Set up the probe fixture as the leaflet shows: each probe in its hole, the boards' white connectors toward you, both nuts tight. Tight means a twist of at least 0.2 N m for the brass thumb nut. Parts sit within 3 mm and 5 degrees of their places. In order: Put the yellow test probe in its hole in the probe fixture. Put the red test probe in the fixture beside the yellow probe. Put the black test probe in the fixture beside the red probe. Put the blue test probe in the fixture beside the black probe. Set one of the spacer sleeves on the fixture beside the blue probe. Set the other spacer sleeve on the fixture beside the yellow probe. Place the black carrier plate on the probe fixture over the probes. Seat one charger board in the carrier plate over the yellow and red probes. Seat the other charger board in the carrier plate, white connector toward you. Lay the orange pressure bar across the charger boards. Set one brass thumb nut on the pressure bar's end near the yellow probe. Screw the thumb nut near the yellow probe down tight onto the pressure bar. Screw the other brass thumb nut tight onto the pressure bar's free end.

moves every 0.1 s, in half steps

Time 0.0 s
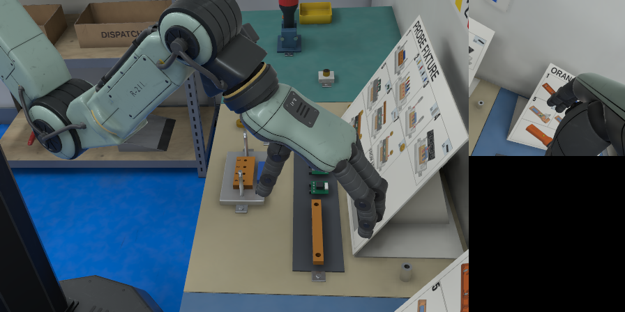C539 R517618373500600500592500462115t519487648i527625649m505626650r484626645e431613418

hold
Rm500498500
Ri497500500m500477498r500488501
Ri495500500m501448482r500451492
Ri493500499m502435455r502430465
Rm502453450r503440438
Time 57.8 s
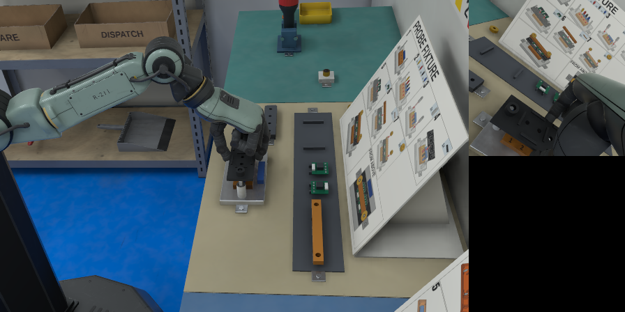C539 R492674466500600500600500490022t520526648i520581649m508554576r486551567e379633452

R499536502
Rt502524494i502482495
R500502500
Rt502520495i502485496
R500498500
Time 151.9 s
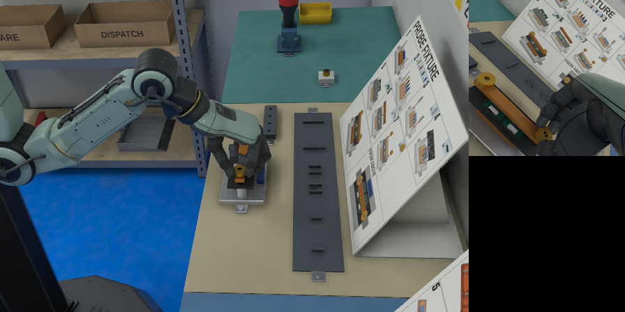C539 R490668451500600500600500502014t514540648i531572649m508575650r487550571e385652452

R501500498500570500500t512535485i497485494m499480491r500501497
R502500497500572500500t513534485
R500500496499574502500t515534485r500501499
R499498497499568502500t517534485m498479490
R499498497499550502500
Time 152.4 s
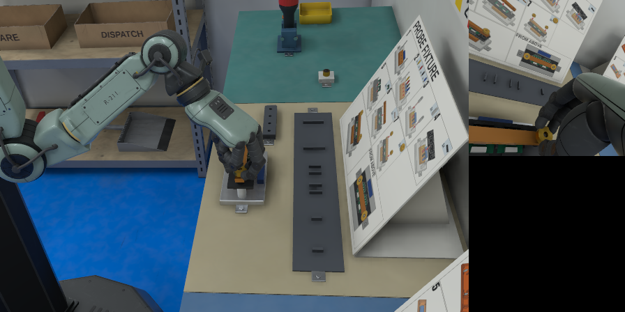C539 R491668451501600500581499441013t511541647i532570648m509576650r487551568e388652453

R499500494499536502500t519534485m498477489
R497498493502532501500t521534485m498478489
R497498493502526501500t523535485
R498500499501514503500
Rt520535484i495481493m500490495
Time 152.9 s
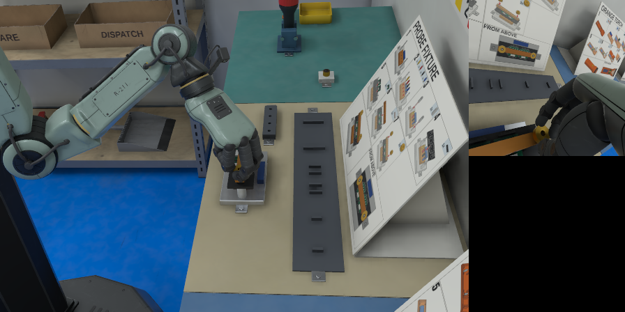C539 R490668450501600500564500423010t513541647i533573649m506567647r487551568e393652455

hold
hold
Rt513521493i496487496m500494498
Rt502504499i499497499m500499499
Rt500499500i500500499m500500499
R503502502500498500500i500501500m500500499
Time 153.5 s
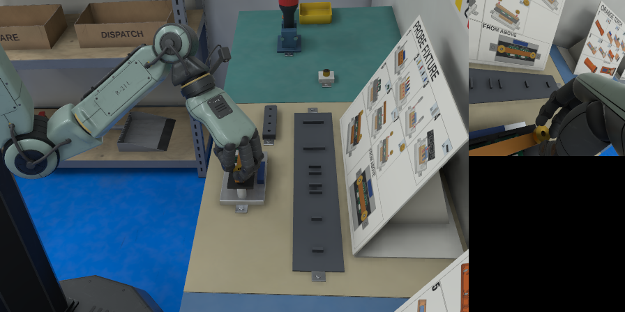C539 R490668450500600500564499423013t511539647i533574649m506569647r487551568e393651455

R503500502500486500500t502500500i500501500m500501500
R503500502502470501500t502500500i500501500
R501502503501450503500t502497500i500504500m500504500
R501502503500432500500t505494500i499505500m501508501r500498505
R502500501501428498500t506494501m501511503r500499506
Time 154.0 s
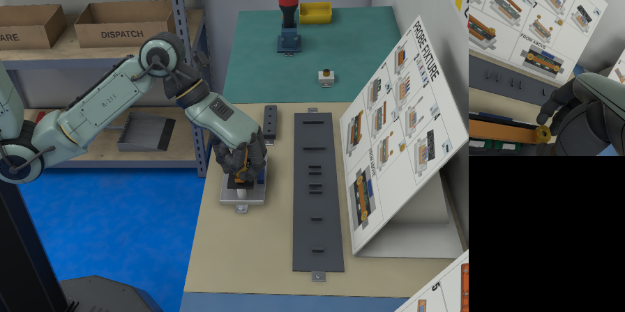C539 R490669451500600500590500457023t515535647i532579650m506575647r487550570e387652453

R500500500500430500500t505497501i499501500m502510503r500499506
R500500500500432500500i499499500m501503502r500499507
R500500500501436498500m501499500
R499500497501446498500r500499504
R499500497500470500500
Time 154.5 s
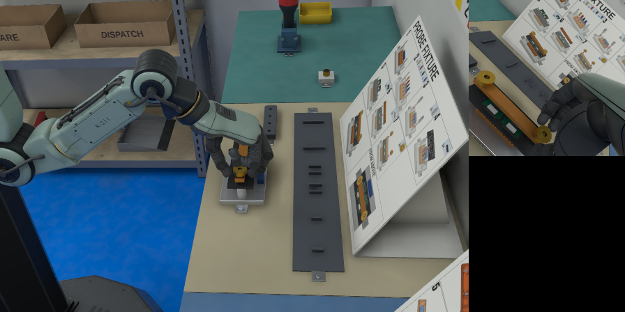C539 R490668450501600499599499512027t519533648i531579650m508580649r487549579e385652451

R500500500m500499500r500500501
R499500502502500501500
hold
hold
Rt501501500i500499500m500498500
Rt501504500i500496500m500496500
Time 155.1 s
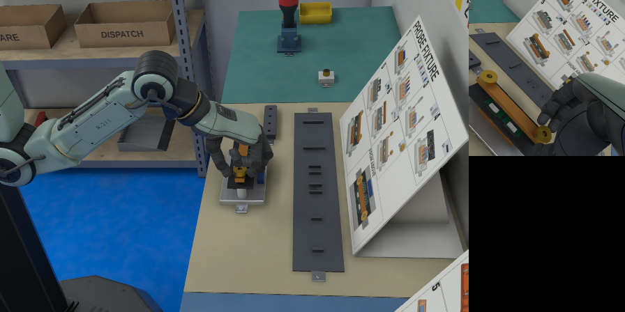C539 R490668451500600500599500513026t519533648i531579650m508579650r487549579e386652451

Rm500496500
Rt500504500i500496500m500496500
Rt500498500i500499500m500501500
Rt501509498i499496499m500496498r500500499
Rt502523492i498490496m499489495r500500497
Rt504536485i497483493m499482492r500500496
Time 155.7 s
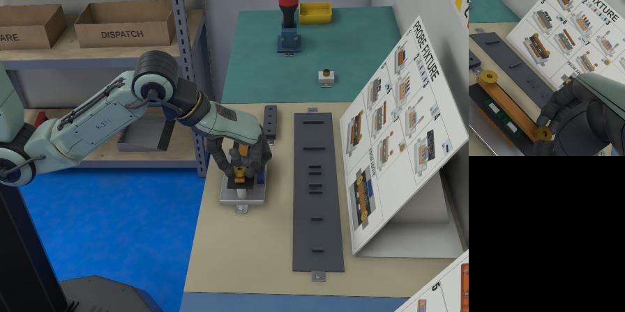C539 R490669451500600500599500513017t520538648i531574649m508575649r487549577e386652451

R500500500500504500500
R501500498500516500500t504534486i497483494m499483492r500500497
R501498498500530500500r500500497
R500498500500544500500t503530488i498485495m500485493r500500497
R501500498500550500500t504533486i498484494m500483492r500501497
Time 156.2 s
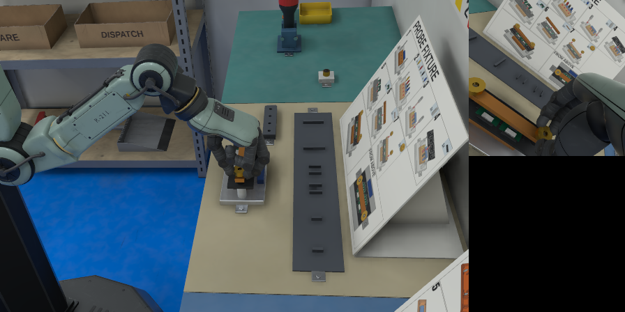C539 R490669451500600500599500487015t517540647i531573649m508574649r487549573e384652452

R501500498498550499500t506533486r500501497
R501498498498542499500t508533486r500501497
R501498498500524500500i496486495r500501497
hold
Rt513532486m499482492r500501498
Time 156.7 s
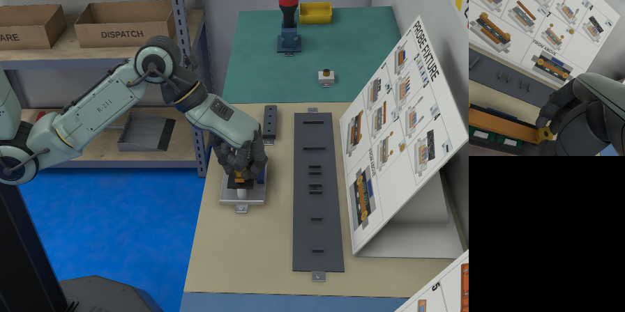C539 R490669451500600500593500463013t513541647i532571649m507574649r487551568e385652452

hold
R500498496499504502500
R500498496500518500500t514532486r499501500
R500498496500530500500
R500498496499534502500t515532486i496486494
R500498496499534502500
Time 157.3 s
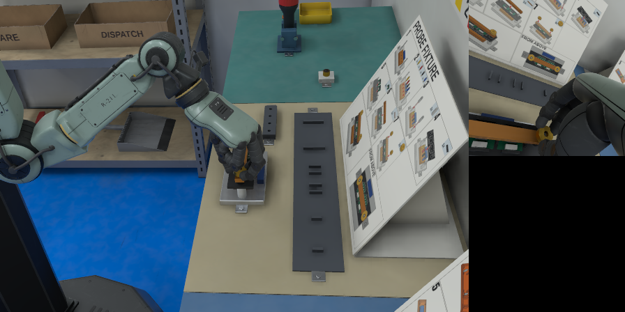C539 R490669451500600500585500448013t513541647i532571649m506574649r486552567e387652453

R500498496500536500500t516532486
R499498494500536500500
R499500494499536502500t519533486i496487495
R497500493499532502500
R495498492501520503500t523533486m500480491
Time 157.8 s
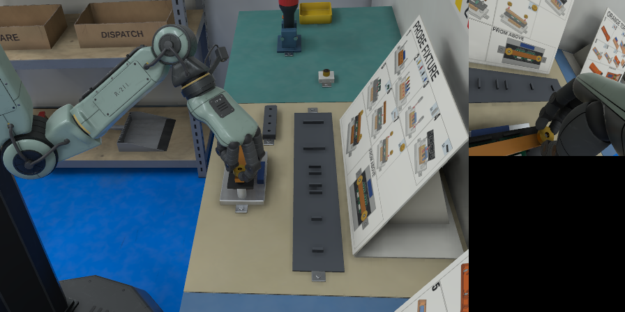C539 R491669452501600500567499426012t509541646i531569648m507576649r486552567e392652455

R495498492501510503500
Rt525534485
hold
Rt516523493i498492497m500486495
Rt504505499i499498499m500496499
Rt500499500i500501500m499500500
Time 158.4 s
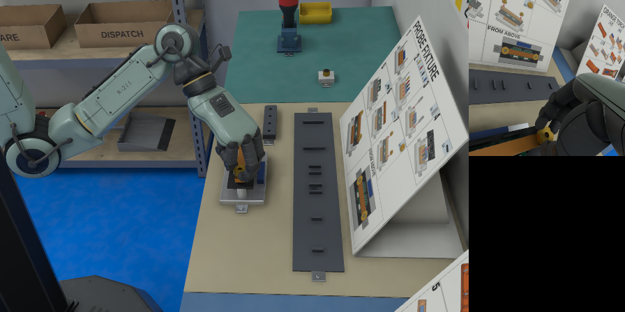C539 R491668452501600500565499424014t509540646i532569648m507577650r486552567e393651455

R495498492m500501500
Rt501500500i499501500
Rt501500500i499500500m500501500
R498494499t500497500i499502500m500504500
R497478501500498500500t504491501i499508500m500508500r500498504
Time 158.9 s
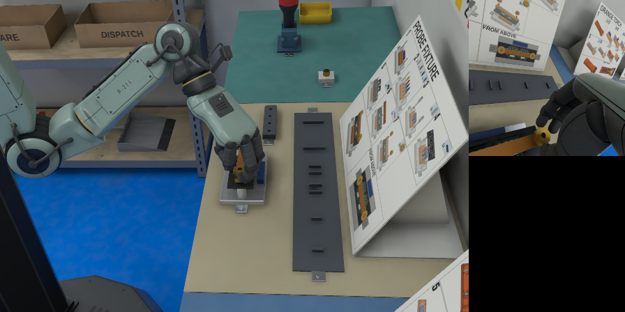C539 R490667451500600500563500423021t509537647i532574649m507579650r486552567e394651455

R493458500500488500500t507487501i500513500m501511500r501497507
R486444500500470500500t508487501i499515500m501512500r501497508
R478436501500456500500t506492501i500509501m501507500r500499507
R473434502499450502500m501502500r500500505
R475438503499450502500t502499501
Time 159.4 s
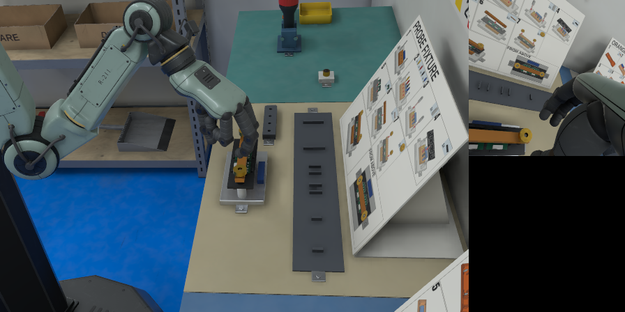C539 R485651451500600499586499449049t518523648i531589650m508591650r486549578e394651454

R482450503502460501500m500498500r500500502
R487466502502472501500
R493484500
R498496499
R500500500500500500500
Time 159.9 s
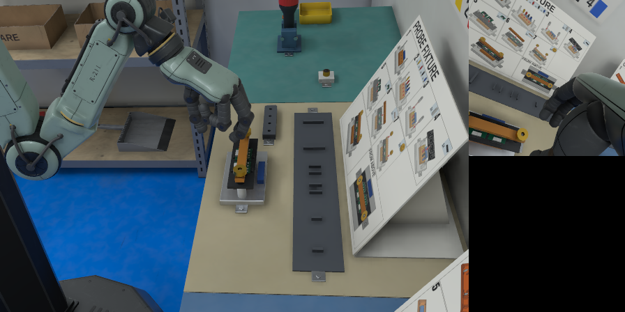C539 R483645451500600500594500465048t519523649i531589650m508590650r486549579e396651453

hold
hold
hold
hold
hold
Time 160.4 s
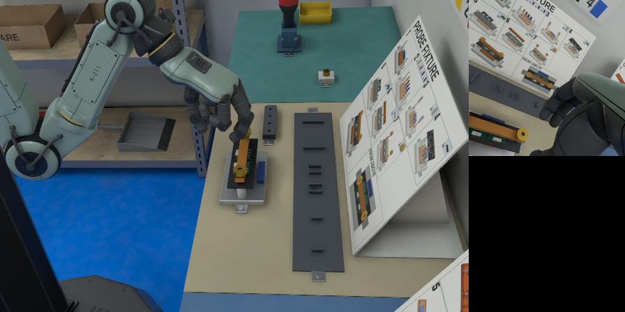C539 R483645451500600500594500465048t519523649i531589650m508590650r486549580e395651453

done
